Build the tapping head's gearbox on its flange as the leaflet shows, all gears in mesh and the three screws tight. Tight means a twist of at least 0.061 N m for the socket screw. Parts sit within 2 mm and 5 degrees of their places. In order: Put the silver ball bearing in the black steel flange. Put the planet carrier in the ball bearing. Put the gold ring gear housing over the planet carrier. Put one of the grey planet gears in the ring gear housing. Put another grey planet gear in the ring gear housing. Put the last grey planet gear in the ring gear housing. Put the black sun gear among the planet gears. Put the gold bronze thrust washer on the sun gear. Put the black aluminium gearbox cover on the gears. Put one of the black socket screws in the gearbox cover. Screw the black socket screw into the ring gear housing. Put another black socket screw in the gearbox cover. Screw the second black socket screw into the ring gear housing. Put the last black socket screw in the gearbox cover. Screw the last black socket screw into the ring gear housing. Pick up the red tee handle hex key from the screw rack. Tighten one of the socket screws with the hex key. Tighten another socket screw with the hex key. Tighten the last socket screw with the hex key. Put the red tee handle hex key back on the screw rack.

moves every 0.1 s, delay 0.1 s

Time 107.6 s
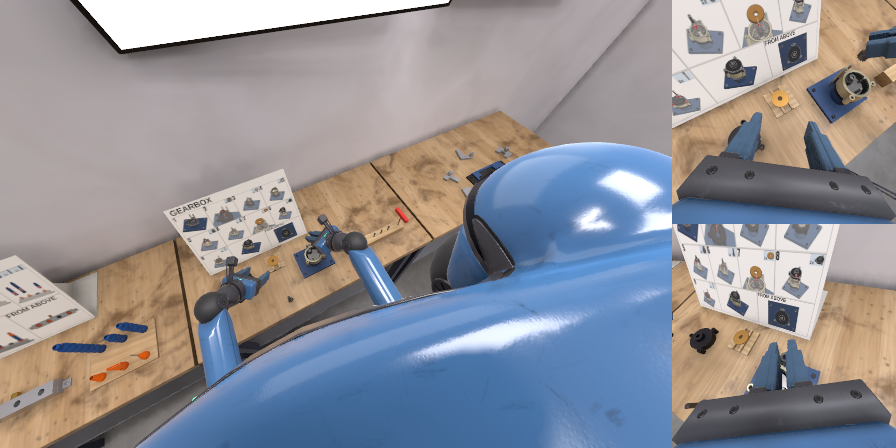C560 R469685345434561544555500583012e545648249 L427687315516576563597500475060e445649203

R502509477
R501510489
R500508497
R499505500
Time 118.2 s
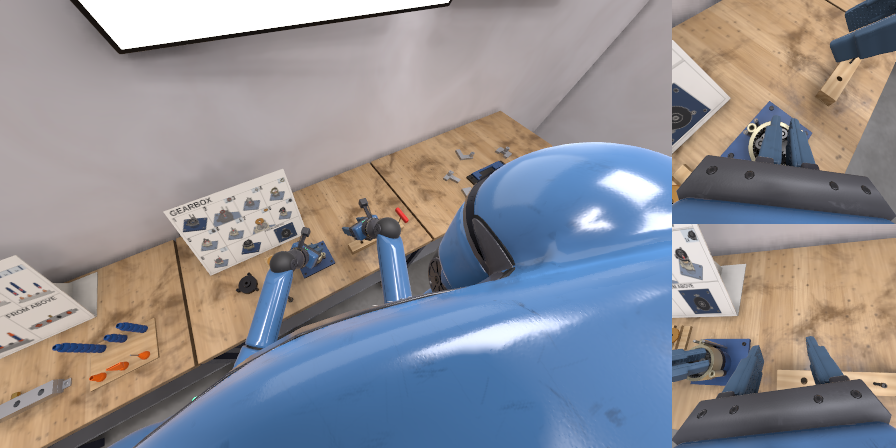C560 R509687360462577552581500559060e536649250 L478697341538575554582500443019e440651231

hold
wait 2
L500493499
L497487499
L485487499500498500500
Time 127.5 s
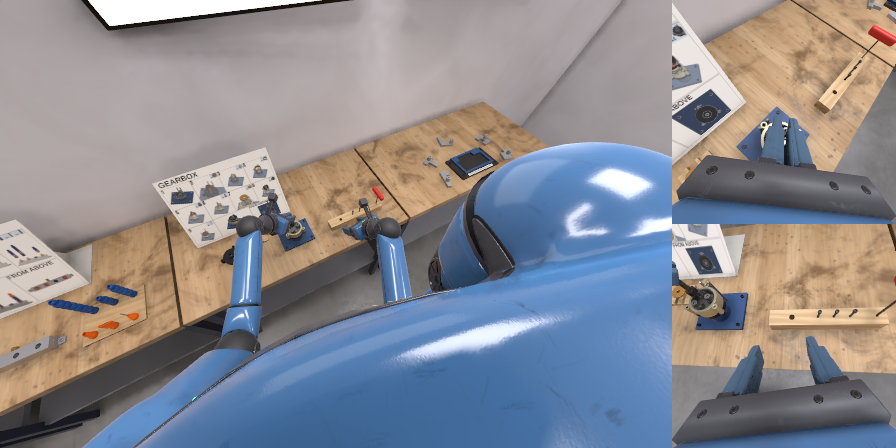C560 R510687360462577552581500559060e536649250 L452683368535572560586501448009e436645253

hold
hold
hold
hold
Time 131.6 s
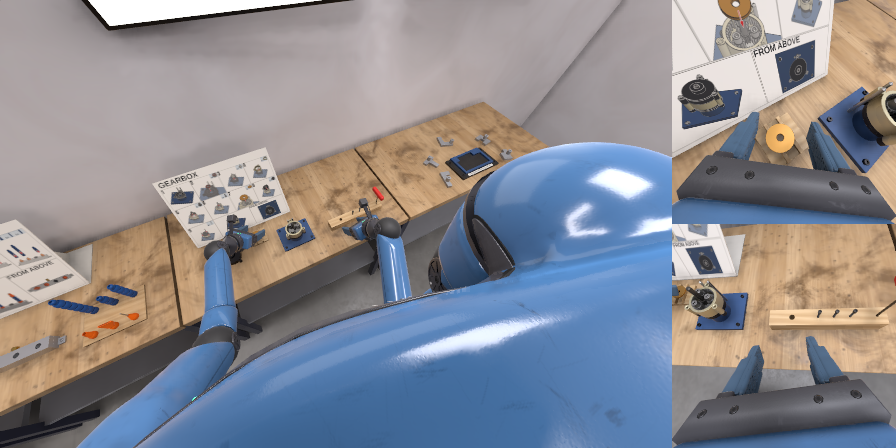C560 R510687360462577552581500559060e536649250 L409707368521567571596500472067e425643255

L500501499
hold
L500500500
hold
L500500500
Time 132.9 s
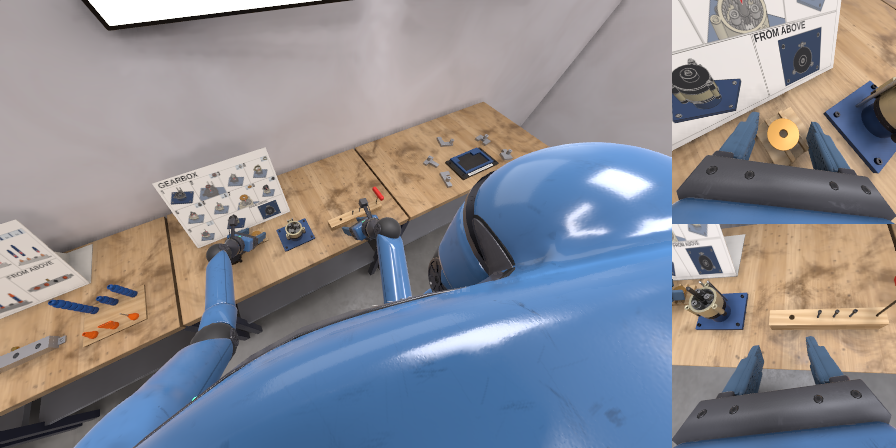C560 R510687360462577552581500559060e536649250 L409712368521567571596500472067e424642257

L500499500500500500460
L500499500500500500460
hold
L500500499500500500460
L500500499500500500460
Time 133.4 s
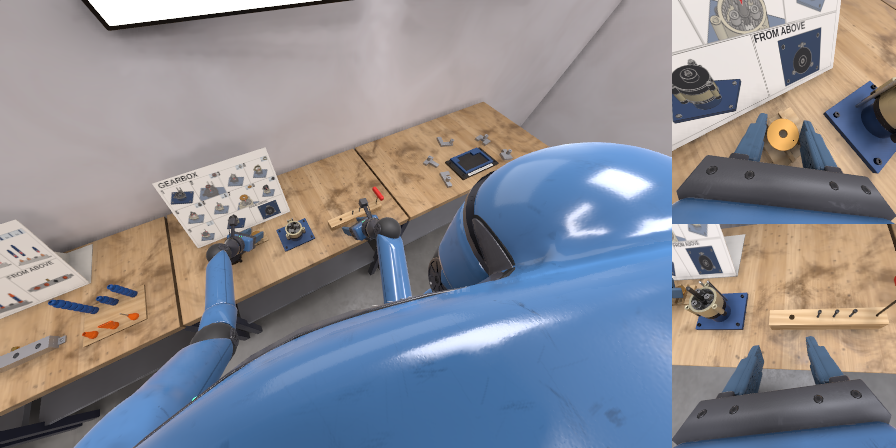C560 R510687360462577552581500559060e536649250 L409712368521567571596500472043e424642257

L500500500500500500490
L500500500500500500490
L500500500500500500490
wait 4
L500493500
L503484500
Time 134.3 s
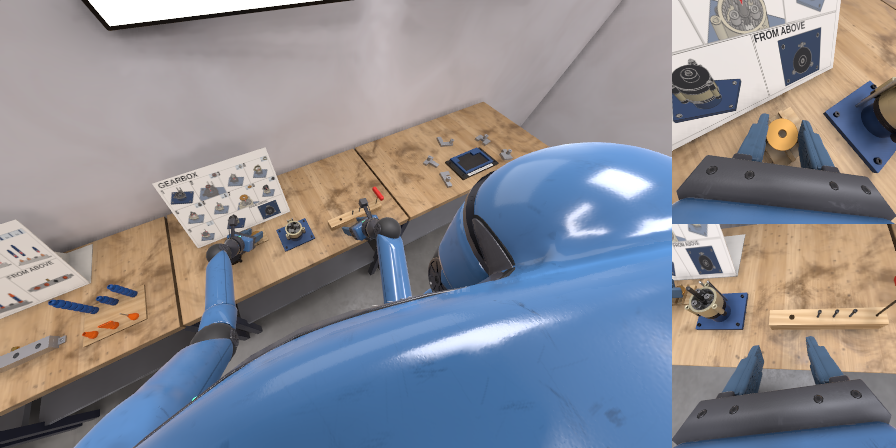C560 R510687360462577552581500559060e535649250 L409712368521567571596500472042e424642257

L513475501
L527470501500501500500
L537469501500502500500
L544471501500503500500
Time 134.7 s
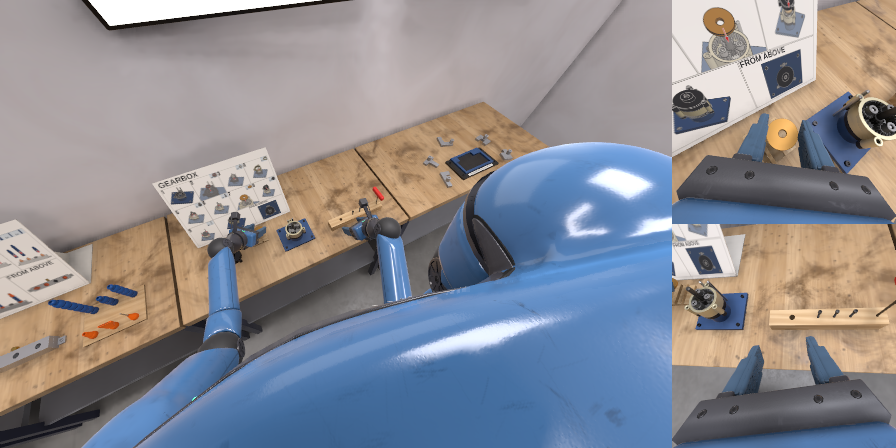C560 R510687360462577552581500559060e536649250 L417700368522567571596500471042e428645252

L546473502501503500500
L545473503501503500500
L545475502
L544478502500502500500
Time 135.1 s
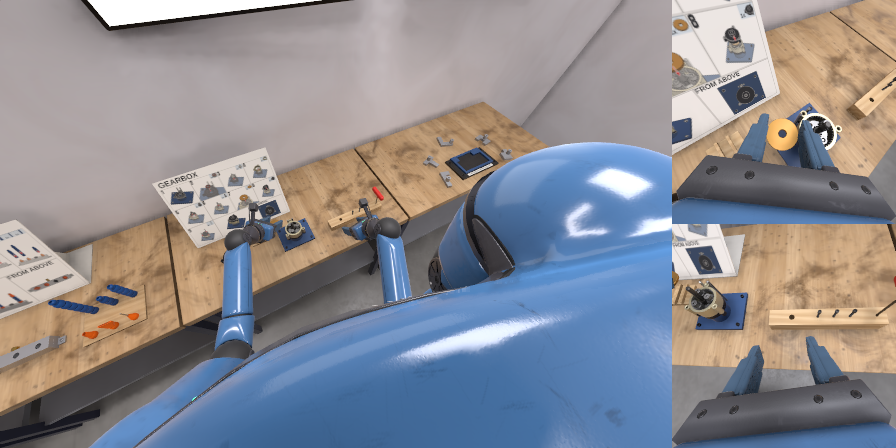C560 R509687360462577552581500559060e535649250 L437688368524567570594501467042e434647248

L536487501500502500500
L526496500500502499500
L514502500
L505505500
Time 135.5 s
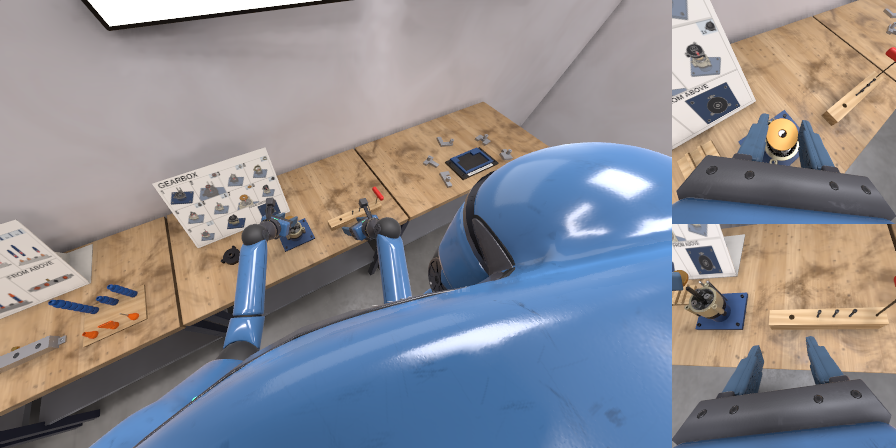C560 R509687360462577552581500559060e535649250 L451684368526567570594500465042e437647247

L501503500
L500502500
L500501500
hold
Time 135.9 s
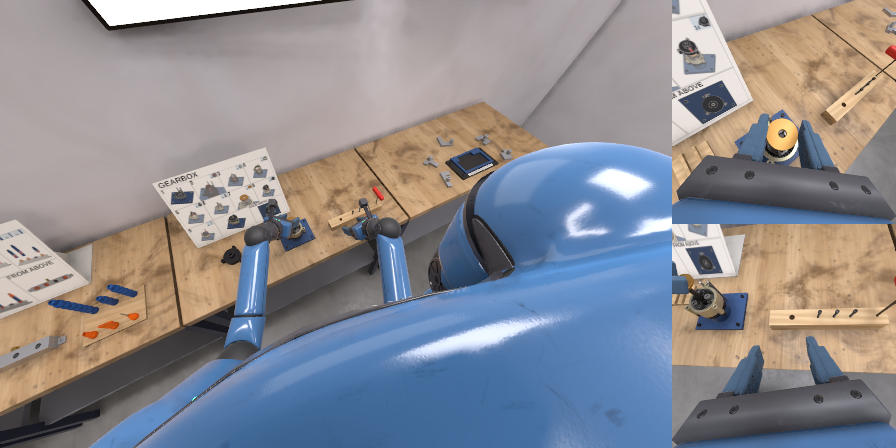C560 R510687360462577552581500559060e536649250 L452686368526567570594500465042e438647247

hold
hold
L500505499
L500510499
L500513499
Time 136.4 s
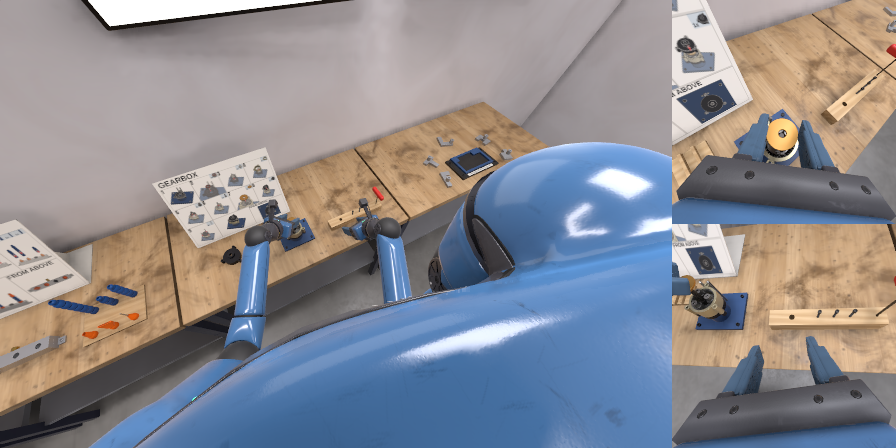C560 R510687360462577552581500559060e535649250 L452687368526567570594500465042e438647247

L500513500
L500513500
L500510500
L500508500
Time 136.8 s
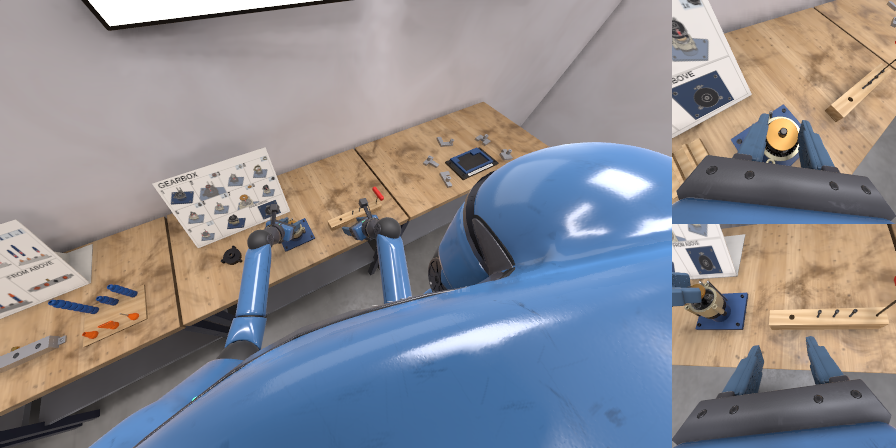C560 R510687360462577552581500559060e535649250 L452693368526567570594500465042e438647248

L500507500
hold
L500502499
hold
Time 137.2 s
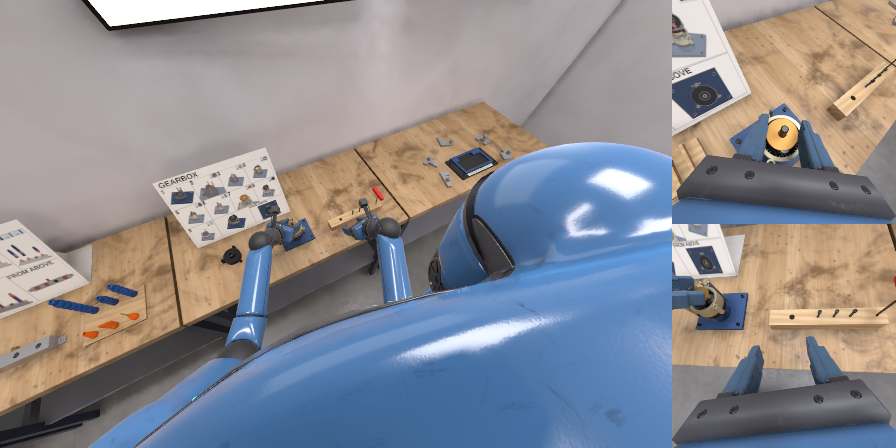C560 R509687360462577552581500559060e535649250 L452695369526566570594500465042e438647248

hold
L500501499
L500500499499501500510
L500500499499501500508
L499500500500500500500
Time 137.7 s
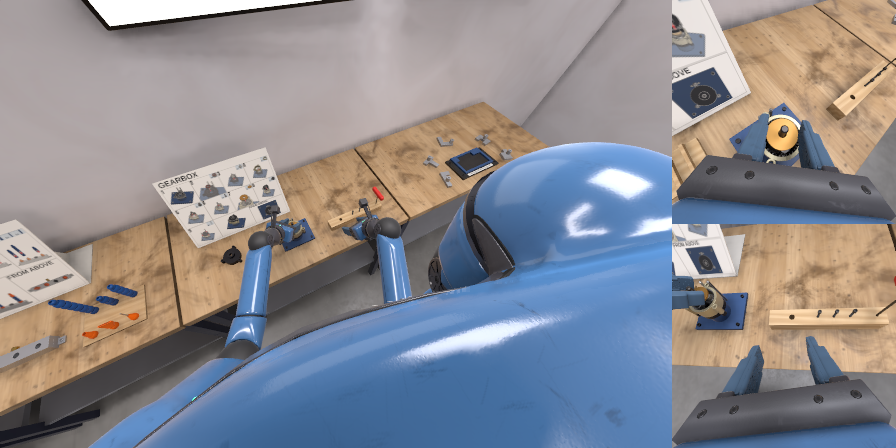C560 R510687360462577552581500559060e535649250 L452695368527567569593500464042e438647248

hold
L500499500
hold
hold
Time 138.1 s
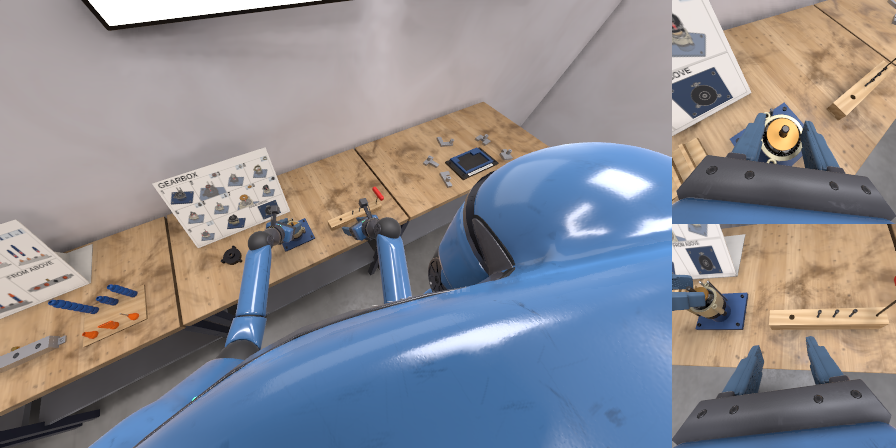C560 R510687360462577552581500559060e536649250 L451694368527567569593500464050e438647248

hold
L500495500
L500490500
L500482500
L497478498
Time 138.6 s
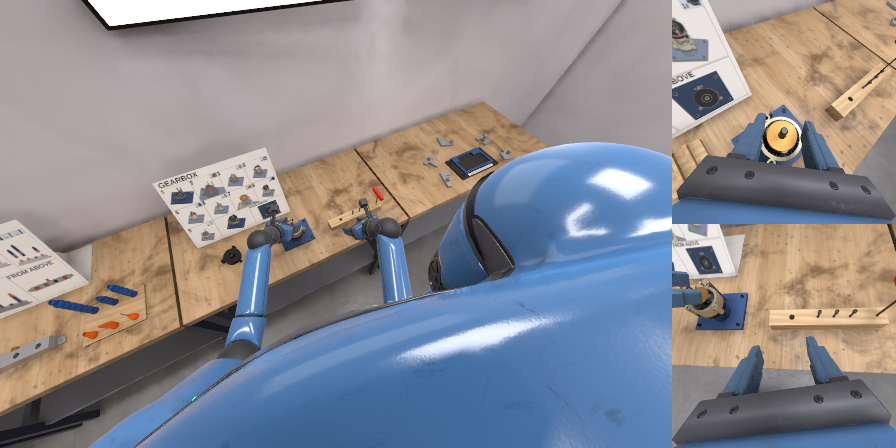C560 R510687360462577552581500559060e536649250 L451692368527567569593500464050e438647248

L483484493500502500500
L467495487500505500500
L457505483500507500500
L454511482499508500500
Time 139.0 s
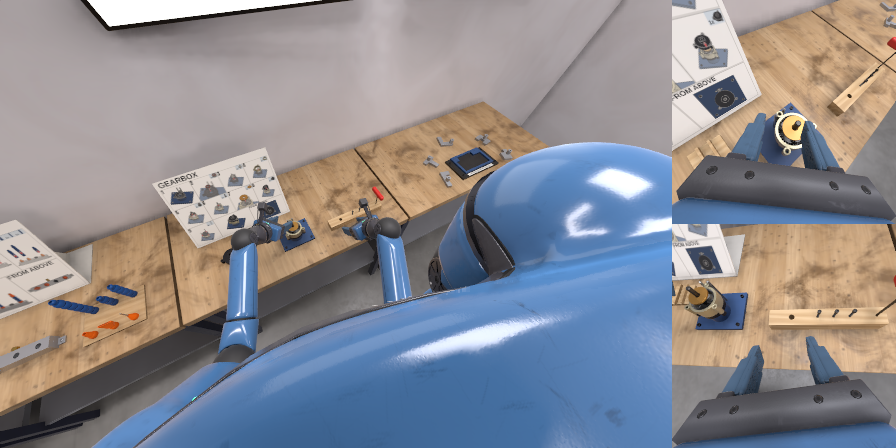C560 R509687360462576552581500559060e535649250 L441686364530567568591500460050e435648246

L454514482499507500500
L455514483500507501500
L456514483500507501500
L456513482499507500500
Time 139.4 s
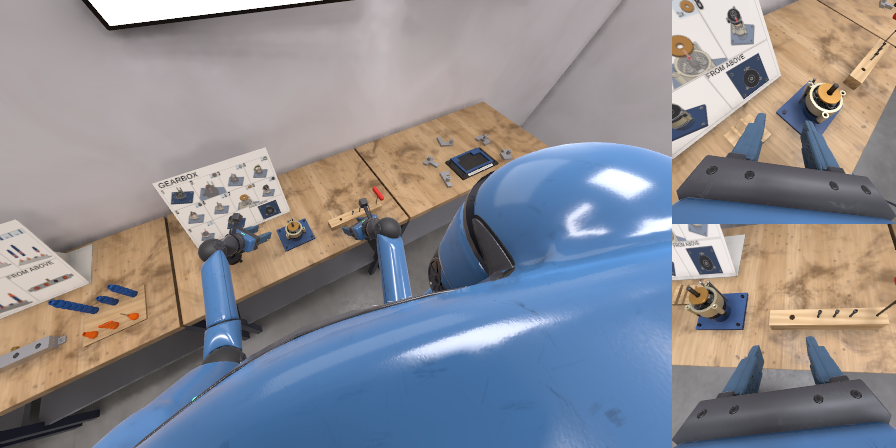C560 R510687360462577552581500559060e536649250 L424692358536567564587500451050e430647245

L455514482499507500500
L454514482499507501500
L456514482499507501500
L459513484499506500500
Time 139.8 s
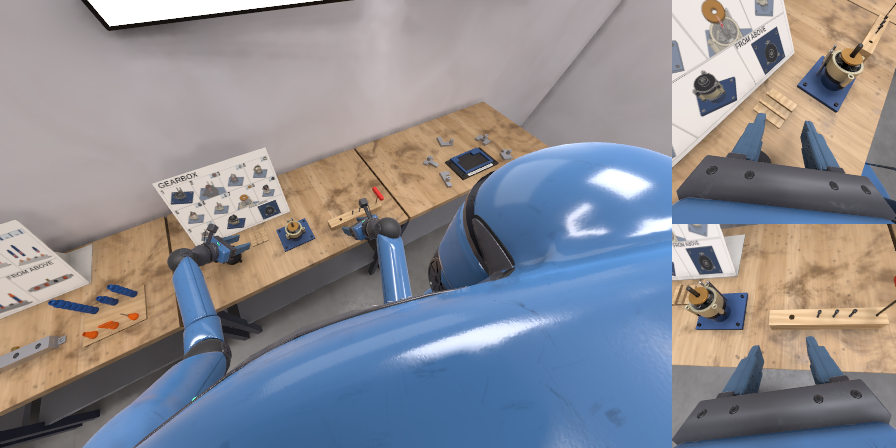C560 R509687360462577552581500559060e535649250 L403698350543568559581500441050e420645249

L468511487500505500500
L479509491500503501500
L489507495
L495505498499501500500
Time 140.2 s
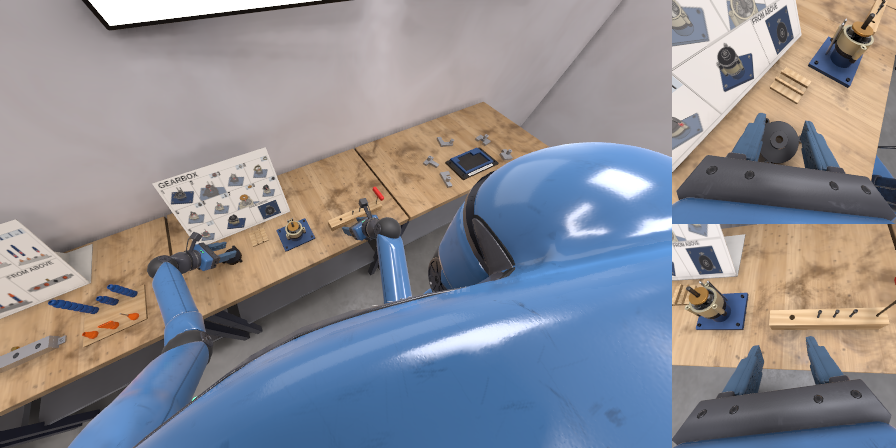C560 R510687360462577552581500559060e536649250 L389703345547568556576500435050e411641253

L498503499
L499501500
hold
hold
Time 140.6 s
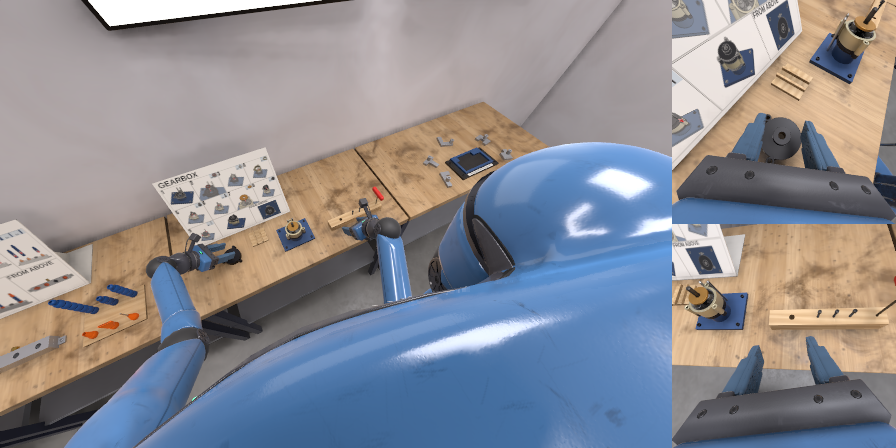C560 R510687360462577552581500559060e535649250 L387705344548568555576500435050e409640254

hold
L501507500
L501513500
L501513500
L500511500500500501500
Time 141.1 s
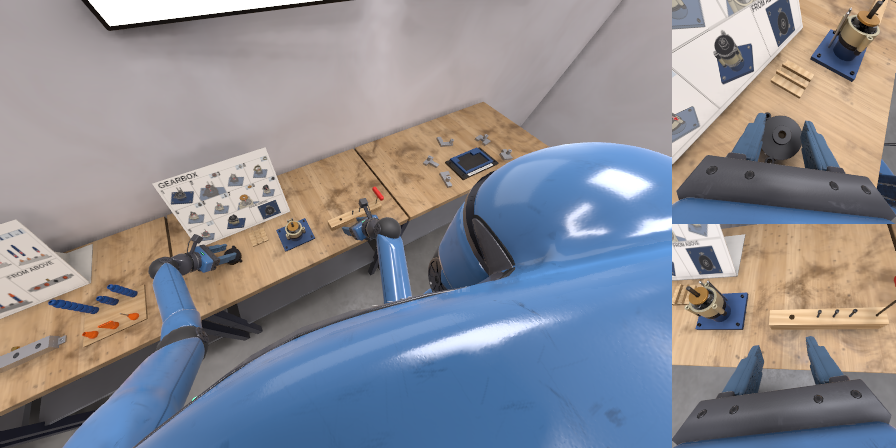C560 R509687360462577552581500559060e535649250 L388708344548568555576500435050e408639255

L500506500
hold
hold
L500500500500500500460
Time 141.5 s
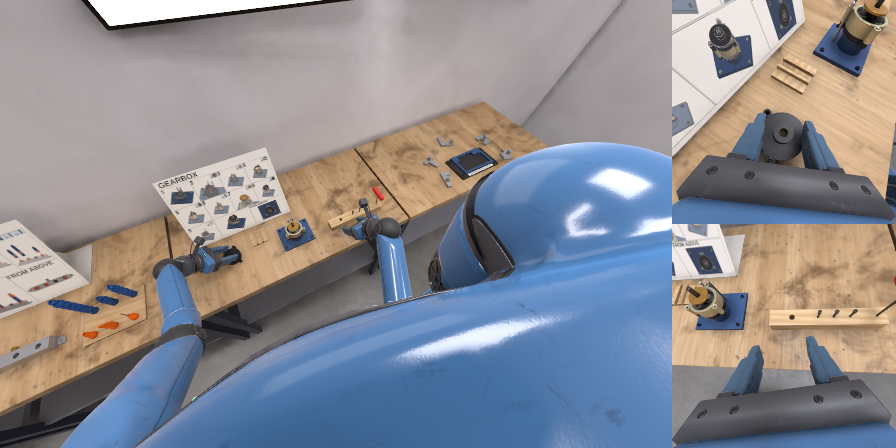C560 R510687360462577552581500559060e536649250 L388711344547569555576500435050e408638256

L500500500500500500460
L500500500500500500460
hold
hold
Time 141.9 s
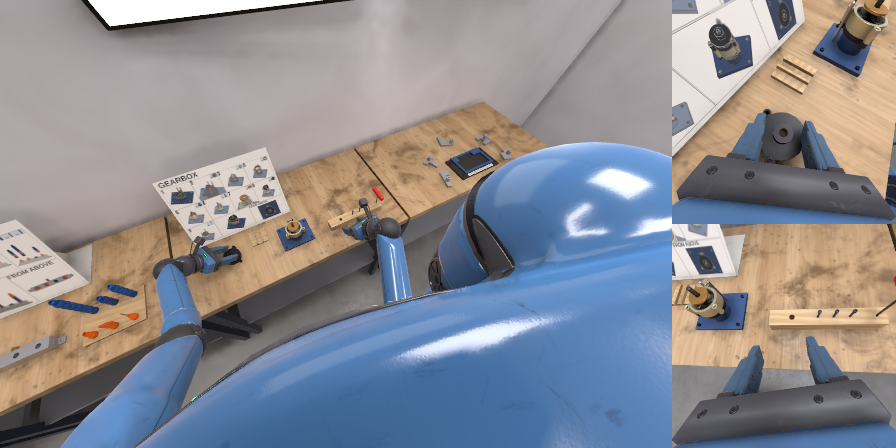C560 R510687360462577552581500559060e536649250 L388711344547569555576500435050e408638256

L500499500500500500463
hold
hold
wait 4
L500492500
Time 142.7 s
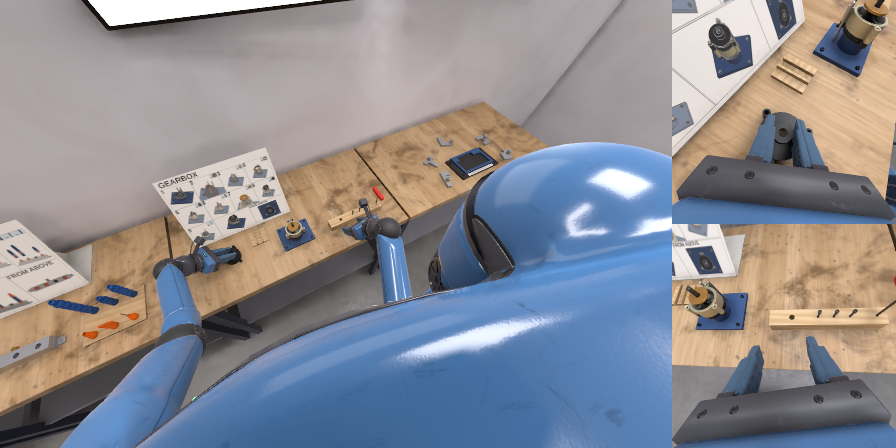C560 R510687360462577552581500559060e536649250 L388711344547569555576500435027e408638256

L502483501500499500500
L514477505500497500500
L528474510500495500500
L539474515500494500500
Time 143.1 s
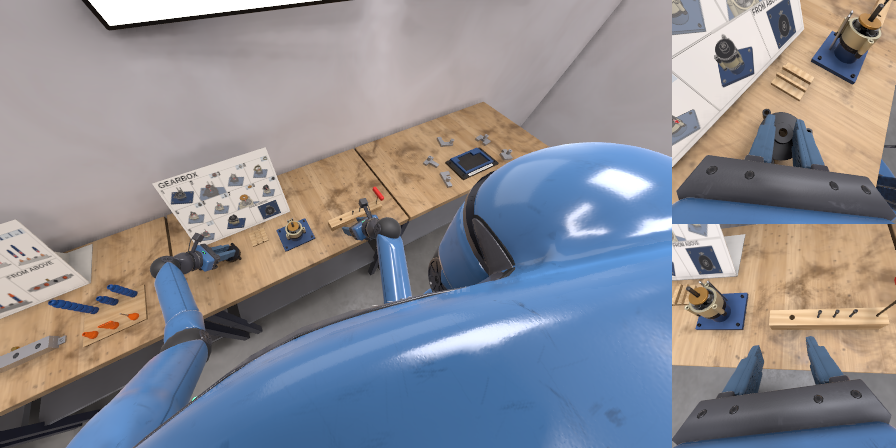C560 R510687360462577552581500559060e536649250 L390705345546569556577500436027e412641253

L544476518501492500500
L546478519501492499500
L546479518500492499500
L545479518500492500500
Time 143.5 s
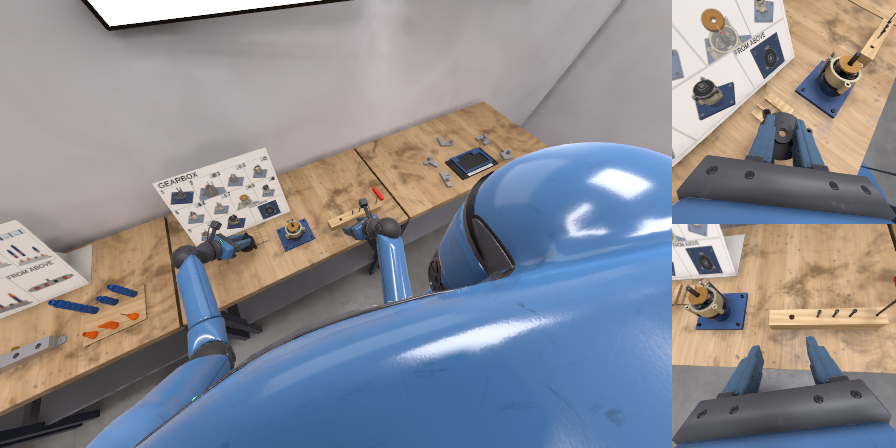C560 R509687360462577552581500559060e535649250 L406695351540569560583501444027e424646247

L545479518501492500500
L545478518501492500500
L545479517500491500500
L545480518500491500500
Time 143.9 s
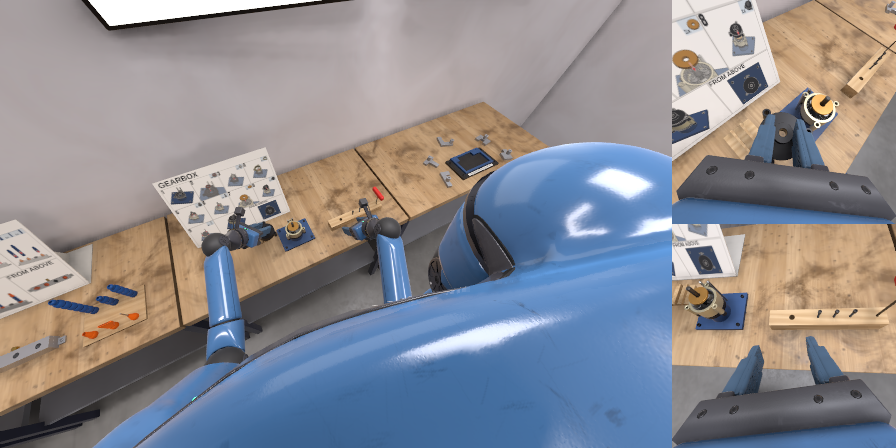C560 R510687360462577552581500559060e536649250 L429685360531569565590501456027e432648244

L544483517500492500500
L536490514500494499500
L525498510501496499500
L513504505500497500500
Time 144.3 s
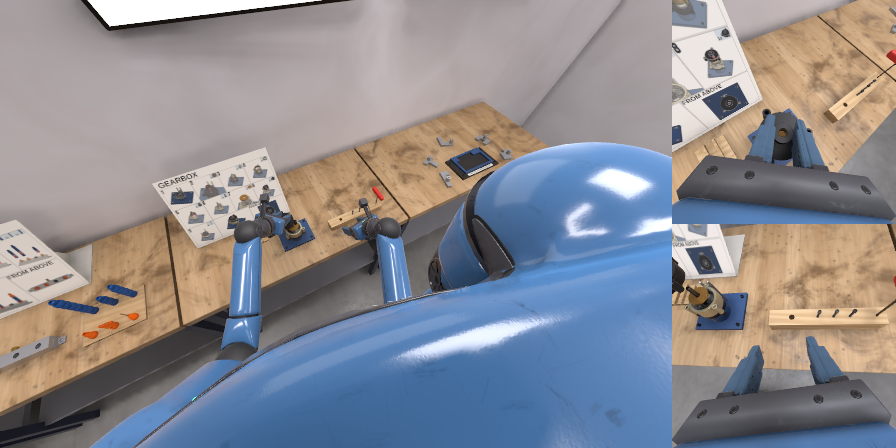C560 R509687360462577552581500559060e535649250 L446678366523569568594501467027e437647247

L505505502
L501504500
hold
hold
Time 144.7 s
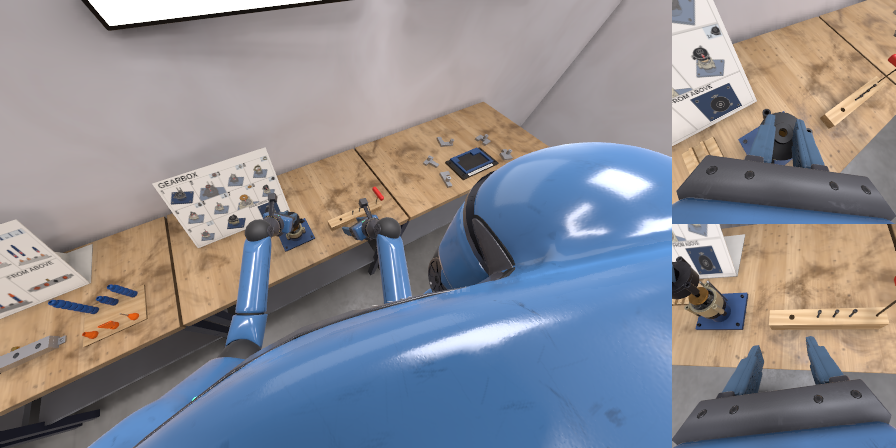C560 R510687360462577552581500559060e536649250 L452680368521569569595501470027e438647248

hold
L500504500
L500509499
L500512499
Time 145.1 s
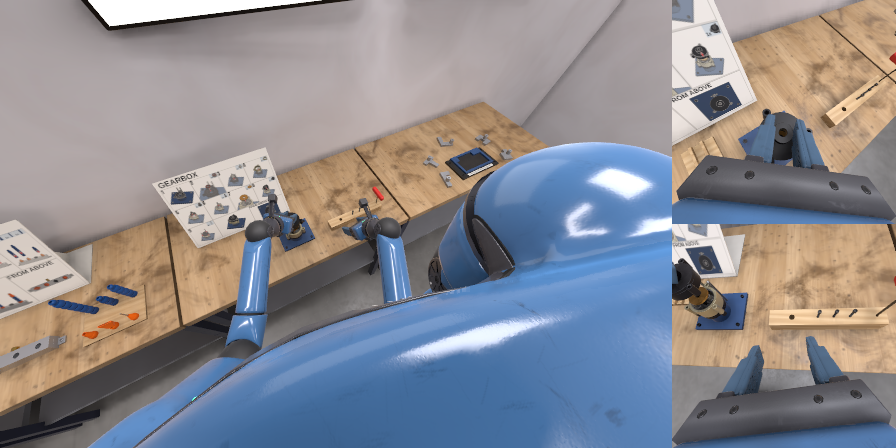C560 R510687360462577552581500559060e535649250 L451681368521569569595501470027e438647248

L500513499
L500513500
L501513500
L500511500
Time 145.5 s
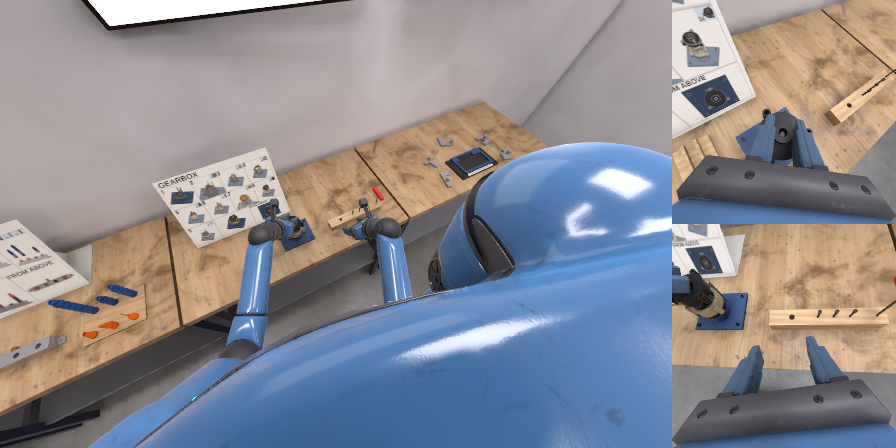C560 R510687360462577552581500559060e536649250 L451688368521569569595501470027e438647248

L500509499
L500508499
L500506499
L500503500
